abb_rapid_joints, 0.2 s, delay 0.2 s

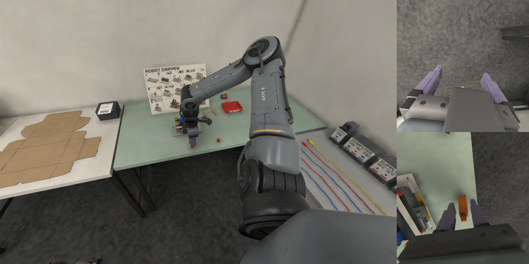R joints 13 119 -48 109 -51 17 78, 260 -624 849, 0 -1 -100, -36 93 0, 36. L joints 27 -12 -37 84 18 -114 22, 488 -49 775, 0 0 -100, 0 -100 0, 94. Torso joints 308. Base. Head -84 44. Camera 169 -82 1445, 8 -72 -69, -99 -10 0
T_ROB_R: MoveAbsJ [13.0,119.0,-48.0,108.7,-50.5,16.7,78.4], vmax, fine, tool0;
T_ROB_R: g_MoveTo 35.7;
T_ROB_L: MoveAbsJ [27.5,-12.5,-37.1,83.5,18.0,-113.7,21.7], vmax, fine, tool0;
T_ROB_L: g_MoveTo 94.0;
Set_torso [307.9];
Set_base [0.0,0.0,0.0];
Set_head [-84.0,43.9];

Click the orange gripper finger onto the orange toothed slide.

T_ROB_R: MoveAbsJ [10.5,116.2,-48.7,107.6,-47.9,14.0,78.4], vmax, fine, tool0;
T_ROB_L: MoveAbsJ [27.5,-12.5,-37.1,83.6,18.1,-113.8,21.7], vmax, fine, tool0;
